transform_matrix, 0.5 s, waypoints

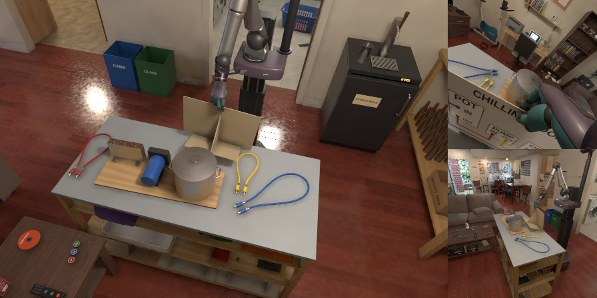R 427 -87 323, 7 10 -99, 100 1 7, 0, tips 15 40 124, 21 52 126, 7 52 125, -10 43 56, -22 41 51. Base. Camera 1568 188 1325, -65 -14 -75, -26 96 4
matrix: -0.022 0.998 0.066 0.427 0.994 0.015 0.104 -0.087 0.103 0.068 -0.992 0.323; gripper: 0.000; thumb: 0.015 0.040 0.124; index: 0.021 0.052 0.126; middle: 0.007 0.052 0.125; ring: -0.010 0.043 0.056; little: -0.022 0.041 0.051
base: 0.000 0.000 0.000

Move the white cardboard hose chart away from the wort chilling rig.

matrix: -0.023 0.995 0.100 0.405 0.994 0.012 0.110 0.127 0.108 0.102 -0.989 0.320; thumb: 0.017 0.071 0.109; index: 0.020 0.035 0.118; middle: 0.005 0.039 0.117; little: -0.021 0.041 0.051
